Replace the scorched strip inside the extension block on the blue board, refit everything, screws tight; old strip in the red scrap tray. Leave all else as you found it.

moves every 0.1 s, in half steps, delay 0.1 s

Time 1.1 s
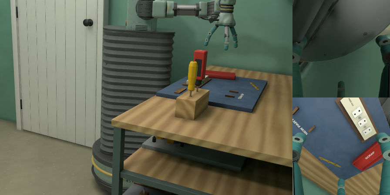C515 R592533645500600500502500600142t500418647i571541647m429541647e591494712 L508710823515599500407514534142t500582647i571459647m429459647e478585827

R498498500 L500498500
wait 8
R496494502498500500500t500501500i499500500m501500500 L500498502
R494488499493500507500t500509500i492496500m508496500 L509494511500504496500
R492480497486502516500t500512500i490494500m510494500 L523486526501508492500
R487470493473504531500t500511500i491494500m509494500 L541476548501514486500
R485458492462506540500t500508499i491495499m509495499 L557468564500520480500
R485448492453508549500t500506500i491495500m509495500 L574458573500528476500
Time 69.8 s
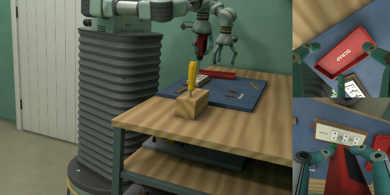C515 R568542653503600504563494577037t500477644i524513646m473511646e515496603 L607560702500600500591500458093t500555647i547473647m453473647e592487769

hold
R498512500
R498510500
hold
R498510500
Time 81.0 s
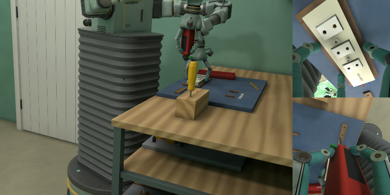C515 R546535602495600503421494561037t500477644i524513646m473511646e484479573 L566575655500600500591500459093t500556647i546473647m454473647e600492711

R497494506500420500500 L516426522m499500500
R499496506500418500500 L541440548
R499494506500418500500 L562466576
R499496506500420500500 L578486594
R499496506500420498500 L583492598
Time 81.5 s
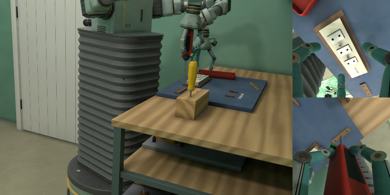C515 R546535603494600499400494501037t500477644i524513646m473511646e485474575 L572562662500600500591500459093t500555647i547473647m453473647e601485724

R499496506500420500500 L582492596e489500622
R501496508500420500500 L582492594e481500611
R512496535500420500500 L582492594e475500607
R523498564500420500500 L580494594
R533496589500420500500 L576494591
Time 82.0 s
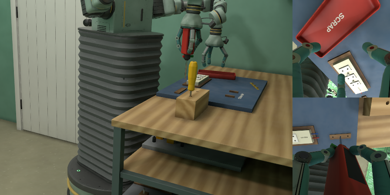C515 R547535605496600496419495442037t500477644i524513646m473511646e486471577 L592561684500600500591500459093t500555647i547473647m453473647e598485753

R538494595500420500500 L567492582
R540496594500420498500 L551494561
R538498593500420500500 L532494539
R538498593502420500500 L516494518
R536498593502420500500 L505496508
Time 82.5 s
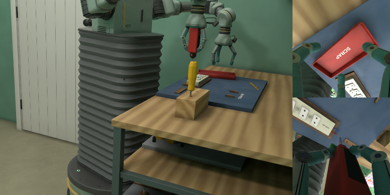C515 R556536626499600494470494405037t500477644i524513646m473511646e499469589 L606561701500600500591500459093t500555647i547473647m453473647e592488769

R538498593502420498500
R538496595500420498500
R538496595500420498500
R536496593500420500500
R533498585500426500500
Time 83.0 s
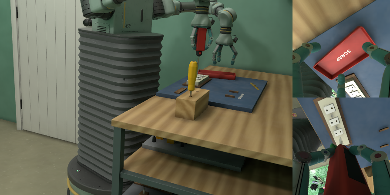C515 R566536648502600495533495406037t500477644i524513646m473511646e511468605 L607560702500600500591500459093t500555647i547473647m453473647e592488770

R530502573500434500500
R519510550500456498500
R509516529502476498500
R501512510
R498504502
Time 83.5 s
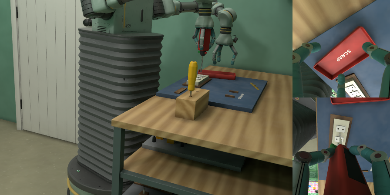C515 R572538663504600496570495429037t500477644i524513646m473511646e518470618 L607560702500600500591500459093t500555647i547473647m453473647e592488769

R496498498500500500500
hold
hold
R494500503
R492506503500498500500
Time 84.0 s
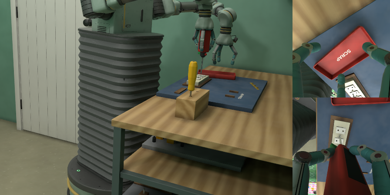C515 R573540663504600497571495430037t500477644i524513646m473511646e518471618 L607560702500600500591500459093t500555647i547473647m453473647e592488769

R492508501
R494506499
R496504498
R496502500
R496502500
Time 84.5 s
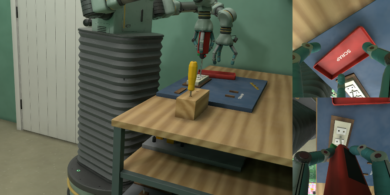C515 R572542663504600497572495430037t500477644i524513646m473511646e518472617 L607560702500600500591500459093t500555647i547473647m453473647e592488769

hold
hold
hold
R496500500498510500500
R496500500498524500500e507512505
R496498500500544500500
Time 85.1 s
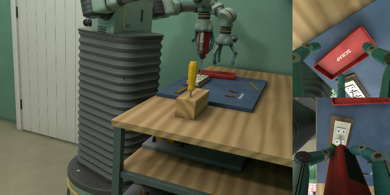C515 R572542663504600497570495429037t500477644i524513646m473511646e518472618 L607560702500600500591500459093t500555647i547473647m453473647e592488769

R498498500500560500500
R498498500500572500500
R498498502500580500500
R498498502500584500500i464483476m537480475
R498498502500584500500
